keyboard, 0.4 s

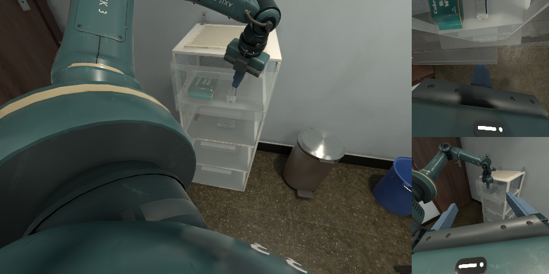R 344 121 93, -58 7 81, 81 -13 58, 110. L 97 291 545, -14 95 29, 85 27 -46, 0. Camera 681, 0 70 71, 100 0 0

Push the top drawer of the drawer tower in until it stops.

L> d11 w51
